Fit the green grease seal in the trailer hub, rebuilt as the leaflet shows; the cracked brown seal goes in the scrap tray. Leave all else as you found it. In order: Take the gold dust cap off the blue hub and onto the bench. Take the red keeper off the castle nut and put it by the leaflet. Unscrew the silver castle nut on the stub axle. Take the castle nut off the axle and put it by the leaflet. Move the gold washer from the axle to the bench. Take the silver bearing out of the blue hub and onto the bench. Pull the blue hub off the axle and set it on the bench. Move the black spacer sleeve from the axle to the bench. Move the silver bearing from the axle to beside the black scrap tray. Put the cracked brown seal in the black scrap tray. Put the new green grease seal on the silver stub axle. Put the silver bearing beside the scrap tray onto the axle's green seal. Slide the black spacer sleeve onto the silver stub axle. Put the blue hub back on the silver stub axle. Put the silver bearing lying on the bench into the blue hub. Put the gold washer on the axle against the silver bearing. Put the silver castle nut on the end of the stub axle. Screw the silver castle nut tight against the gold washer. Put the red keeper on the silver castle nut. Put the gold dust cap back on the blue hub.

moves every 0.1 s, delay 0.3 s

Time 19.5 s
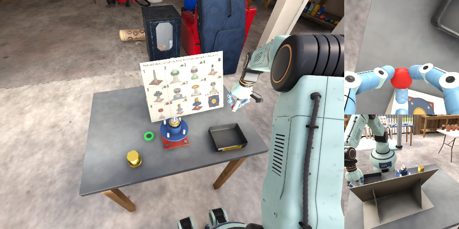C550 R579649384499600500400499491022t500481646i516509646m484509646e562540313

hold
R500508500
R500516500
R500518500
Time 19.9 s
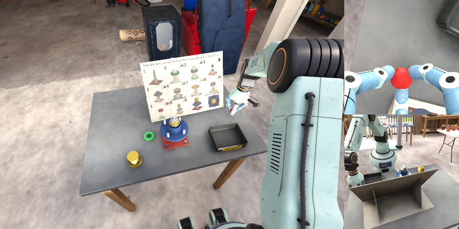C550 R579652384500600500400500491022t500481646i516509646m484509646e562541314

R500513500t500516492i481488488m519488488
R500507500t500505498i493496497m507496497
R500503500t500499500i501501500m499500500
R500501500t500497500i503502500m497502500
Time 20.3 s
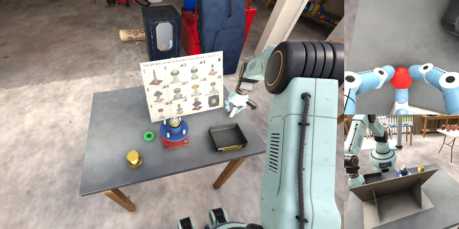C550 R579658384500600500400500491022t500481646i516509646m484509646e562544316

Rt500495500i504502500m496502500
Rt500489500i510506500m490506500
Rt500491500i508505500m491505500
Rm494504500
